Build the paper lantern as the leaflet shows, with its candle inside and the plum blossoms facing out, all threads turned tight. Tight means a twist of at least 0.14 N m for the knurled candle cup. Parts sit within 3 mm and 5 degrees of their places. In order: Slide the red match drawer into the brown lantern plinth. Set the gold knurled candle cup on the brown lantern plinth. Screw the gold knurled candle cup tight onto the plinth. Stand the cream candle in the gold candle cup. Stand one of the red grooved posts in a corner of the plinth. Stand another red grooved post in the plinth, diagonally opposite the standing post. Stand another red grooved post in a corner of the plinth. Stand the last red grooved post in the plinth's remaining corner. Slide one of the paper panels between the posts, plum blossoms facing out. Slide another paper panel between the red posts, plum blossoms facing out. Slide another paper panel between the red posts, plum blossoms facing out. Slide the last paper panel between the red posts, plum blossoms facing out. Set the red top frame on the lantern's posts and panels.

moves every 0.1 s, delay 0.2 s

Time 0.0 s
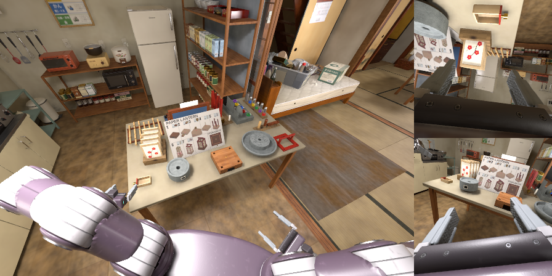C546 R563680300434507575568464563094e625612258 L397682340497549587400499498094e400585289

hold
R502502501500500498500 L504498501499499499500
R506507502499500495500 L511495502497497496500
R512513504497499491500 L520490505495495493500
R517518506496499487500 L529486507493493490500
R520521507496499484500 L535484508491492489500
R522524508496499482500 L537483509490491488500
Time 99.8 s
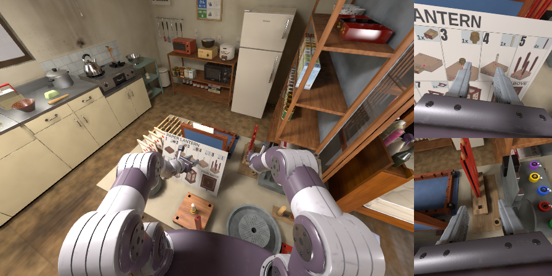C546 R571678384527564572594500465054e553583301 L481678379543559568585500447042e457586300

hold
hold
hold
hold
hold
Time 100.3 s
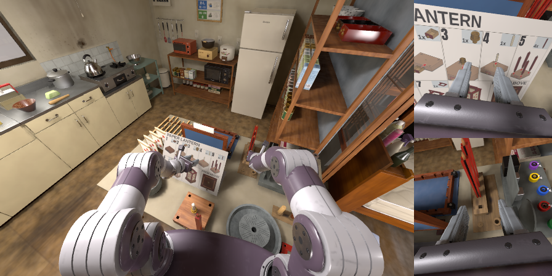C546 R572677386527564572594500465054e554584303 L481678380543559569585500447042e458586302

hold
hold
hold
R501499509500500500497
R501499521500500500492
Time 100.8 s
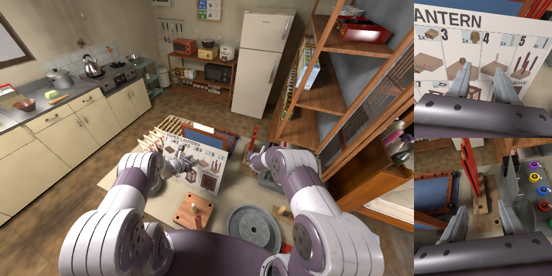C546 R572677386527564572594500465054e554584303 L481678380543559569585500447042e458586302

R501499534499500500500
R501500542
R502503547499500500500
R504507547499501500500
R507514540
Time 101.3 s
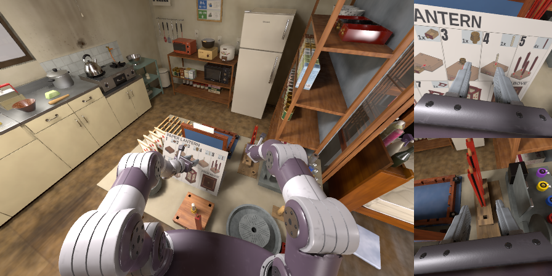C546 R572678401527565571594499465046e555588311 L481678380543559569585500447042e458586302

R509519530
R509518521
R506512514
R503505507
R501501502
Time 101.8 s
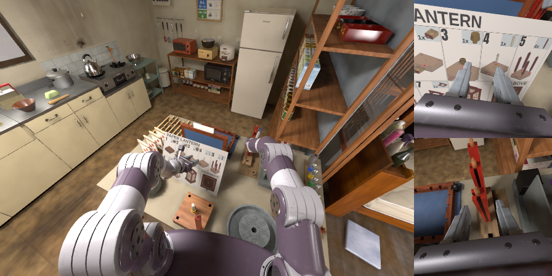C546 R576687418528566570593499464046e556602324 L481678380543559569585500447042e458586301

hold
hold
R500499502500499501500
R501500505
R502500504500500501460
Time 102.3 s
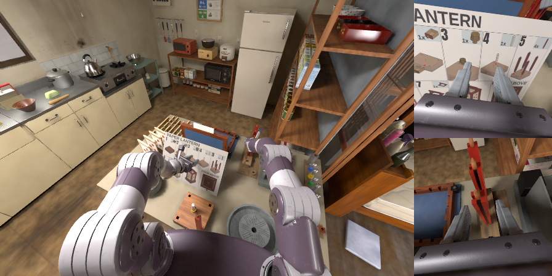C546 R577688420527566570593499464046e557605326 L481678380543559569585500447042e458586302

R501499501500500500460
R500498499500500500471
hold
hold
hold
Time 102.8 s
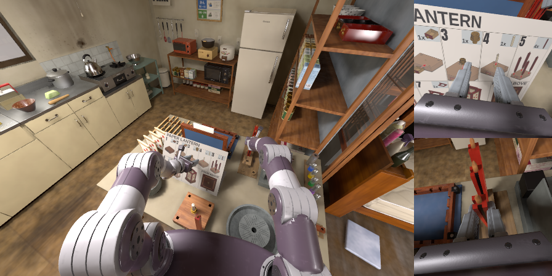C546 R577688422526566570594500465019e558606327 L481678380543559569585500447042e458586302

R500494498 L501495503
R500484498e500495500 L502489509e501492508
R500474498e500493497 L504481518e502486514
R500466498 L506474526
R500459497 L507470529
R501451497 L507469530
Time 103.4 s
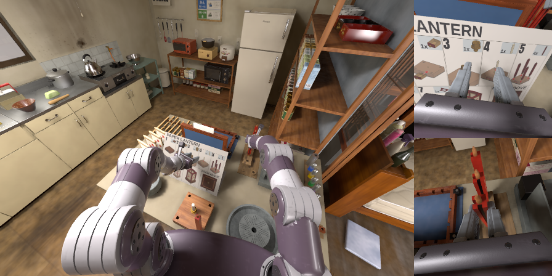C546 R577682422527566570594500465019e557603325 L482674384543559569585500447042e458583304

R501446497 L506473525
R500443496 L505479519
R496447492500497500500 L503487511
R491448486500493500500
R486457478500489500500
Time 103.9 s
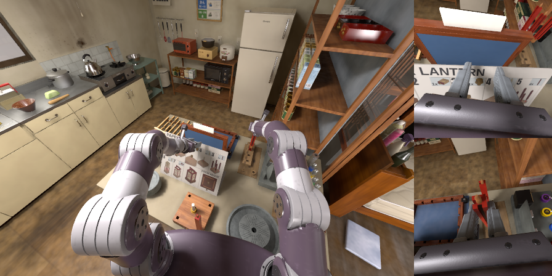C546 R577657422526566570594500465019e557583321 L485660398543559568585500447042e460576310

R480472471500485500500
R476488467500482500500
R474499465499481500500
R473506464499480500500
R473508464499480500500
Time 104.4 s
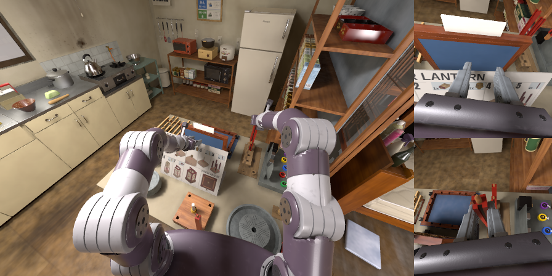C546 R569638412511565575599500486019e557563309 L485659400543559569585500447042e460576311

R474507463499480501500
R474507463500481501500
R473507463500480500500
R473506463499480500500
R474506463499480500500
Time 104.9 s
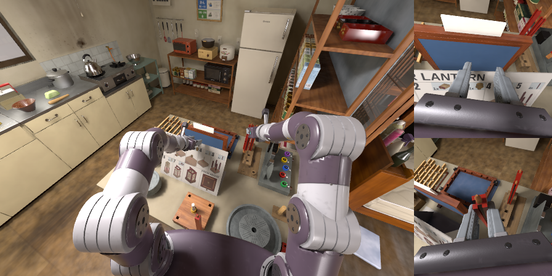C546 R556640394485565574598500520019e558555300 L485659400543559569585500447042e460576311

R475506464499480501500
R475506463499480501500
R474506462499480500500
R474505463500480500500
R473506463500480501500
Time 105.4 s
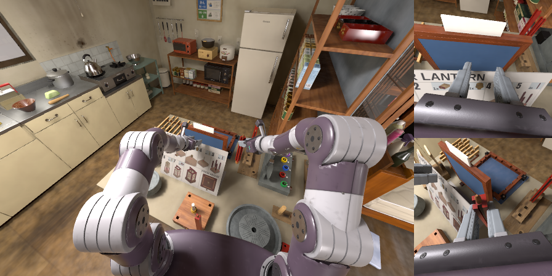C546 R543643376460565564585500552019e559551294 L485659400543559569585500447042e460576311

R471508464499480501500
R466512466499480500500
R460516471499481500500
R455521477499483500500
R452525485500486501500
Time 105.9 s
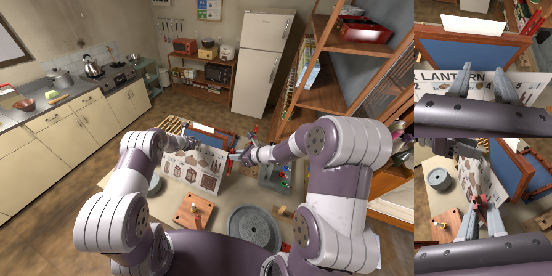C546 R528647358440565547562500578019e558551293 L485659400543559569585500447042e460576311

R451528494500489501500
R455527501500493501500
R461525505500496500500
R469520506500498500500
R478515506
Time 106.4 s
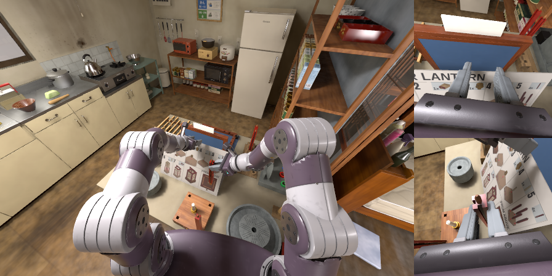C546 R504660353431565533543501590019e547560303 L485659400543559569585500447042e460576311

R487509503
R494504500
hold
hold
R501499499
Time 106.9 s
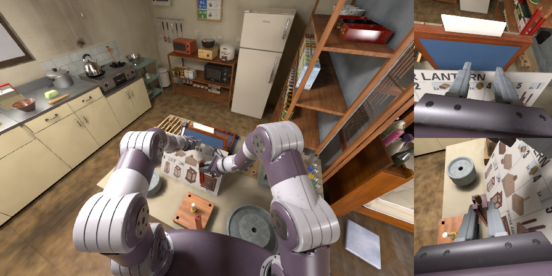C546 R494667356431565531541500591019e540566308 L485659400543559569585500447042e460576311

R497500497
R491502492
R483505486
R475508480
R472509478499500501500
R472508478
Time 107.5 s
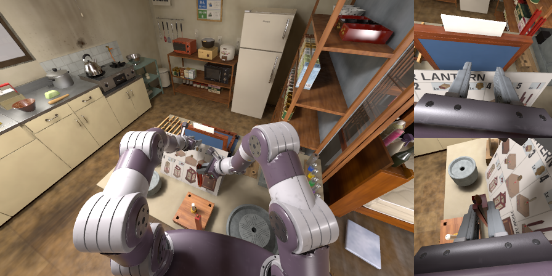C546 R489668353431565531542501591019e537567308 L485659400543559569585500447042e460576311

R476507481
R482505485
R490503490
hold
hold
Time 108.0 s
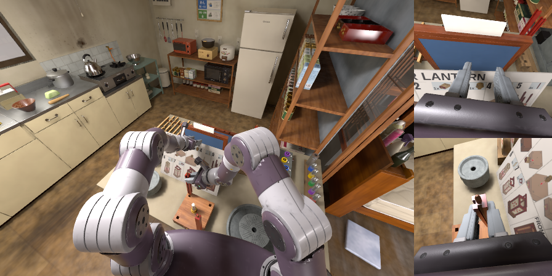C546 R477673344430565531542502591019e527570305 L486659400543559569585500447042e460576311

hold
hold
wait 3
R502501499500500500505
R503504500
R502504500
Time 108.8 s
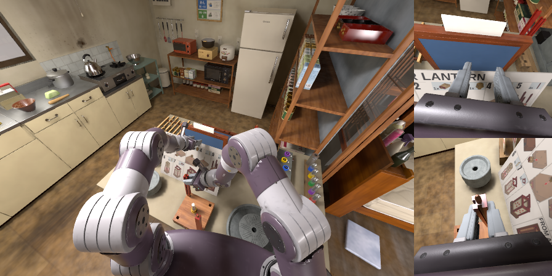C546 R476673343430565531542502591019e526570305 L486659400543559569585500447042e460576311

R502503500
R501503499
R501505499
R500507498
R500509498
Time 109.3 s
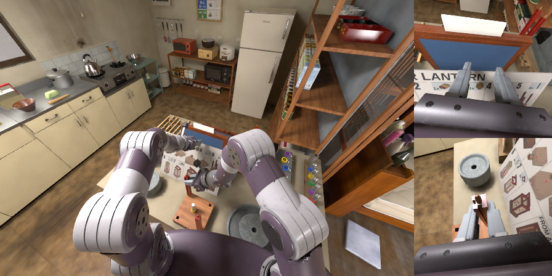C546 R476676343430565531542501591019e526572306 L485659400543559569585500447042e460576311

R500511498
R499513498
R499512498499500500500
R500510497
R501506497
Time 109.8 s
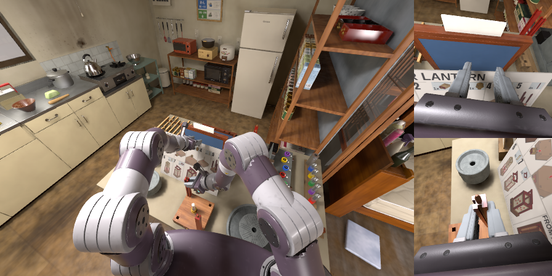C546 R476682343431565531542501591019e524576308 L485659400543559569585500447042e460576311

R501506497499500499500
R501505497498500499505
hold
hold
hold
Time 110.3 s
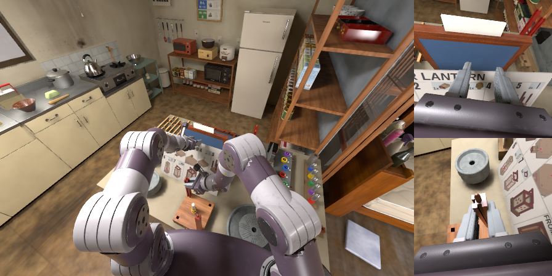C546 R476683344430564532542500591020e524578310 L485659400543559569585500447042e460576311

hold
R501497498
R501491499500500500500
R500484499
R500482498
R501484498500500500500
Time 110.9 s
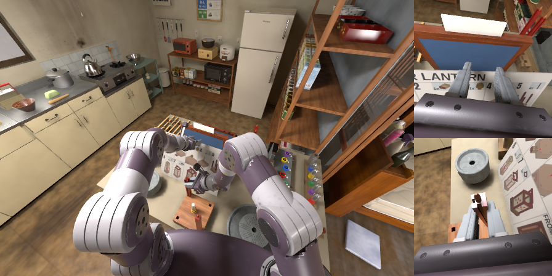C546 R476681343431565532542501591020e524577308 L486659400543559569585500447042e460576311

R501487498
R501491498
hold
hold
hold
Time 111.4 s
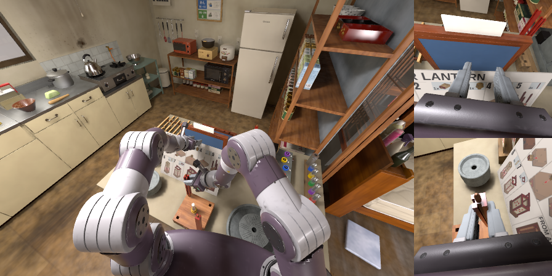C546 R476675343431565532542501591019e526571305 L486659400543559569585500447042e460576311

R500501499
R501504499
R501505499
R501506499
R500507498
R501509498
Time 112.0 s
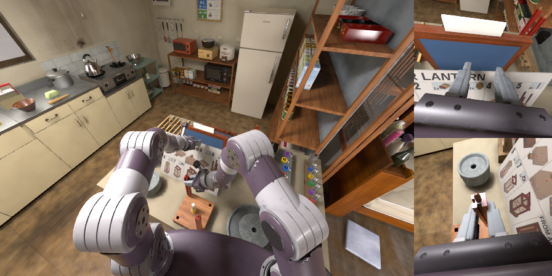C546 R476677343431565532542501591019e525572306 L486659400543559569585500447042e460576311

R500511499499500500500
R500513499
R500513499
R500511499499499500500
hold
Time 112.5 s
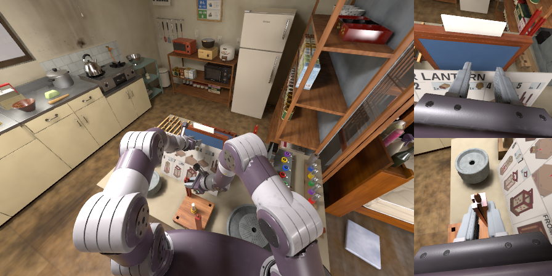C546 R476683343431565532542500591019e524577308 L485659400543559569585500447042e460576311

R501505497499500499500
hold
hold
R500498498
R500491499500500500500
R500484499
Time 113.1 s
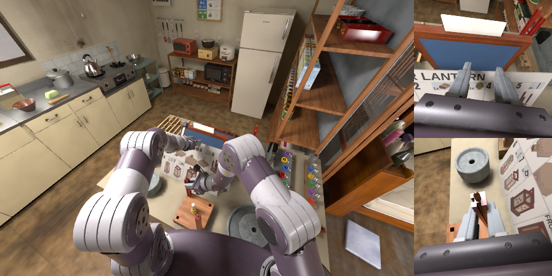C546 R476684344430564532542500591020e524579310 L485659400543559569585500447042e460576311

R501482498
R501484498
R501486498
R501491499
hold
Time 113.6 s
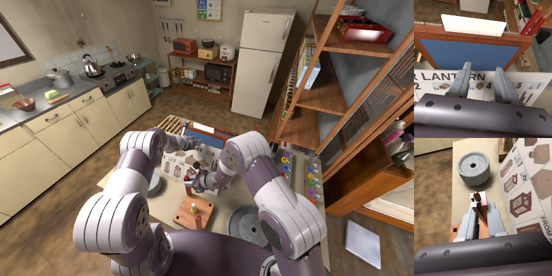C546 R476678343431565532542500591019e525574307 L485659400543559569585500447042e460576311

hold
hold
R501502499
R501504499
R501505499
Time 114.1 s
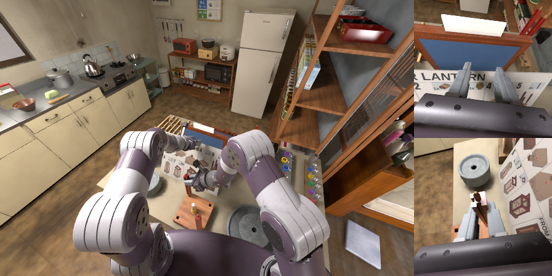C546 R476676343430565531542500591019e525572306 L486659400543559569585500447042e460576311

R501505499
R501507499500500500500
R501508498
R500511498
R500513498499501499500
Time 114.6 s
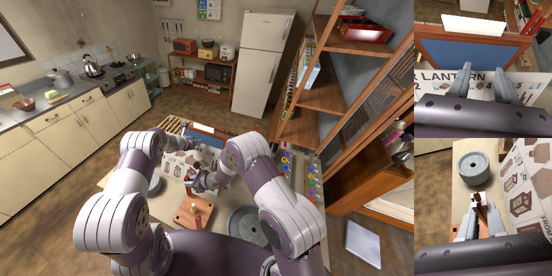C546 R476679343430565531542501591019e525575307 L486659400543559569585500447042e460576311

R500513498
R501511498
R502507497
hold
hold
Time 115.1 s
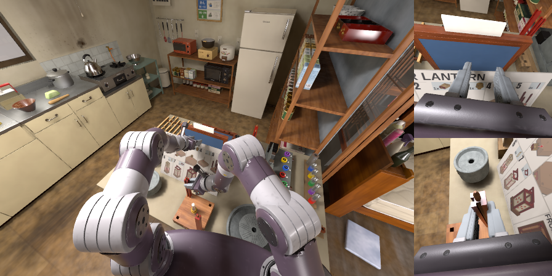C546 R476685344431565532542500591020e523580310 L485659400543559569585500447042e460576311

R500497498
R500491498
R500485499500500500500
R501483498
R501483498
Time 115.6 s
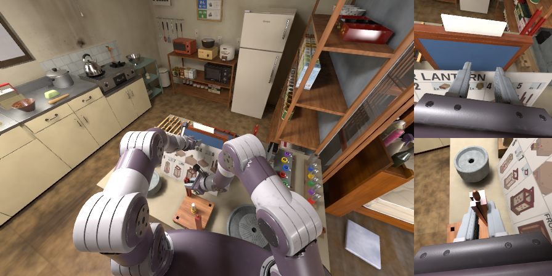C546 R476683343432566532542501591020e524578308 L486659400543559569585500447042e460576311

R501486498499500500500
R501492499
hold
hold
hold
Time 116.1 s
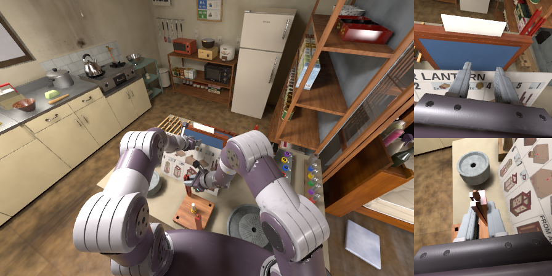C546 R476677343432566531542501591019e525572306 L486659400543559569585500447042e460576311

R501500498
R501501498
R501501498
R501501498
R501503498
R501505499
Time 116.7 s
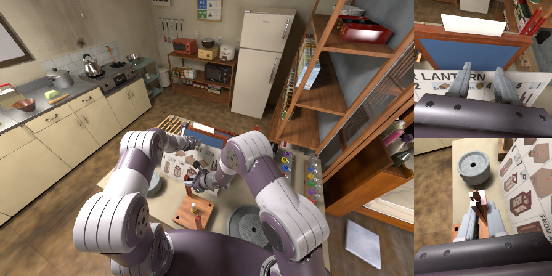C546 R476677343432566531542501591019e525573306 L486659400543559569585500447042e460576311

R501507499
R501512498
R500516499500499499500
R500518500
R501518500
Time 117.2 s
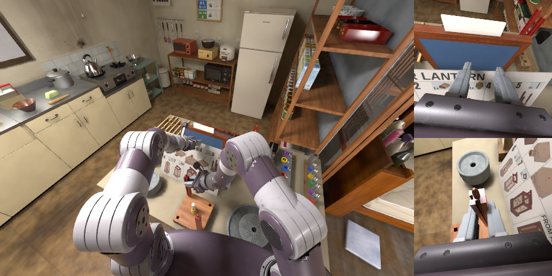C546 R476680343431565532542501591020e524575308 L485659400543559569585500447042e460576312

R501516499
R501510498
R501506498
hold
hold
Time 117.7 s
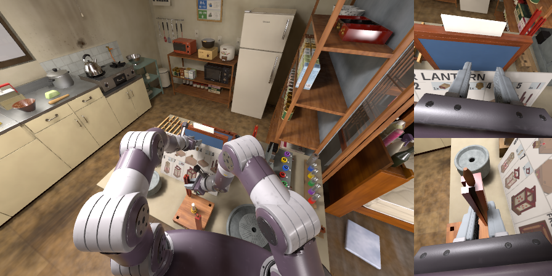C546 R476686343430565531542501591020e523581310 L486659400543559569585500447042e460576311

R500499499500500499500
R501494498500500500500
R501490498501500501500
R501490498
R500493499
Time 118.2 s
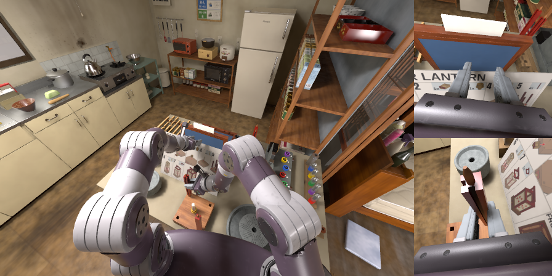C546 R476685343431565531542501591019e524580309 L486659400543559569585500447042e460576311

hold
hold
hold
R502504499
R503507499
R503507499
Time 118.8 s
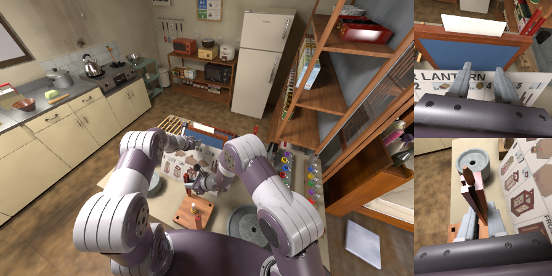C546 R476683343430564532542501591019e524578309 L486659400543559569585500447042e460576311

R502504500
R501504499
R501506499
R501508498
R501512498
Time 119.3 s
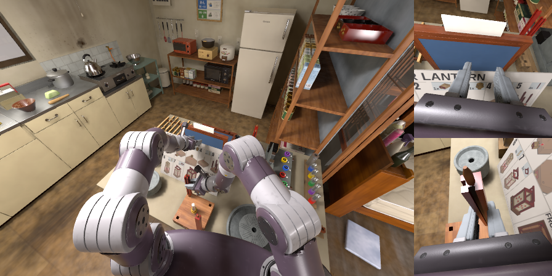C546 R476686343430564532542501591020e524581310 L485659400543559569585500447042e460576311

R500515499500500499500
R499518498
R499518498
R500516497
R501511497
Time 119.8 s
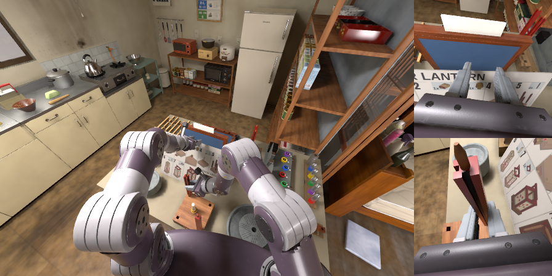C546 R476690344429563532542500591020e523586312 L485659400543559569585500447042e460576311

hold
hold
hold
R501498498500500500500
R501492498501500501500
R501488499501499502500
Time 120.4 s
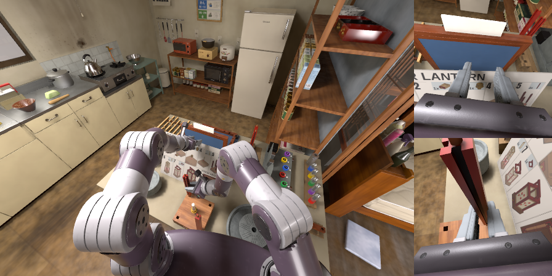C546 R476694344430563532542500591019e522589313 L485659400543559569585500447042e460576311

R502489497501499503500
hold
hold
hold
hold
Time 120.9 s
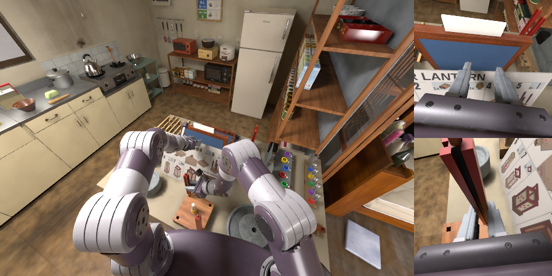C546 R476690343427561533541500591019e524587312 L485659400543559569585500447042e460576311

hold
R500502499
R499505499
R499505498
R499503498
R500503499
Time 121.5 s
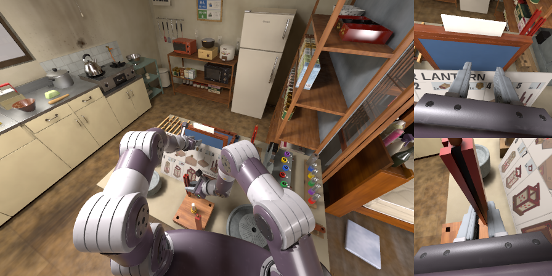C546 R476692343427561533541500591019e523588313 L485659400543559569585500447042e460576311

R501505499
R501507499
R501509499
R502513499499500500500
R503517499
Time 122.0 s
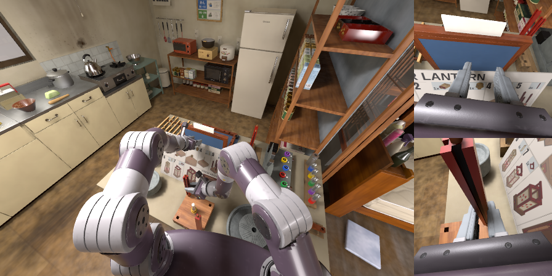C546 R475694343427560533541500591020e523591314 L485659400543559569585500447042e460576311

R503518499
R502517499
R500507498
hold
hold
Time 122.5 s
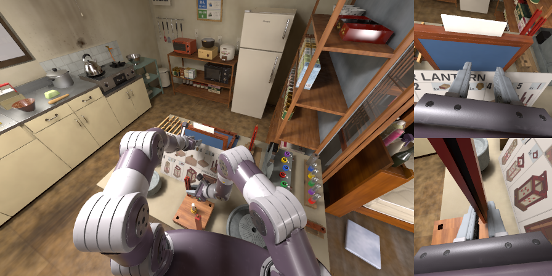C546 R476701343427561532541501591019e523597315 L486659400543559569585500447042e460576311

hold
R500500499
R500502499
hold
hold
hold
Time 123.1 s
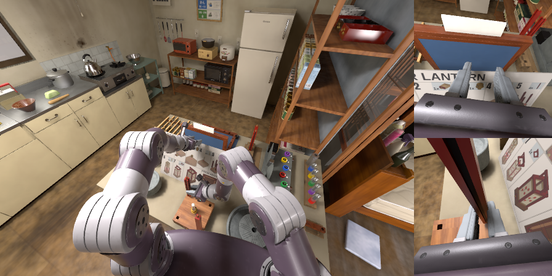C546 R476702343427560532541500591019e522598315 L485659400543559569585500447042e460576311

R501494498499500500500
R501490498
R501492498
hold
hold
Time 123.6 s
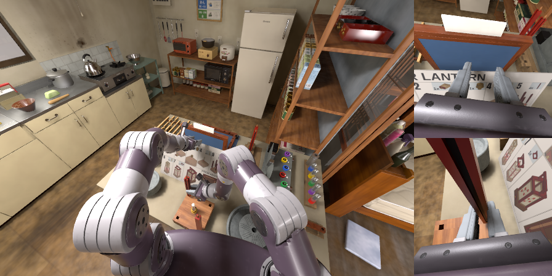C546 R476700343427561532541501591019e523596315 L486659400543559569585500447042e460576311

R501500499
R500501500
hold
R500500499
R501502499
R501505499
